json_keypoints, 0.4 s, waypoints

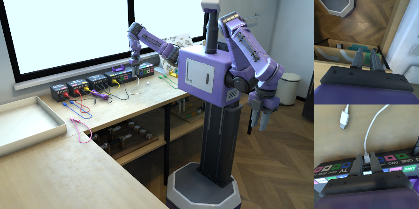R 38 -724 67, 1 -5 -100, 100 1 1, 25. L 330 486 277, 0 0 -100, 0 100 0, 24. Base. Camera 1181 923 801, -57 -69 -45, -77 64 0
{"right": {"points": [36.9, -717.7, 186.6, 15.2, -723.7, 66.7, 59.9, -723.4, 66.9]}, "left": {"points": [330.3, 485.8, 396.5, 329.9, 507.4, 276.5, 329.8, 463.6, 276.6]}, "base": [0.0, 0.0, 0.000]}

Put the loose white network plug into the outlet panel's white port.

{"right": {"points": [19.3, -662.6, 216.6, -5.6, -660.8, 96.6, 41.7, -676.3, 96.9]}, "left": {"points": [330.4, 486.0, 395.4, 330.0, 507.6, 275.4, 329.9, 463.8, 275.5]}, "base": [-0.4, 0.0, -0.001]}
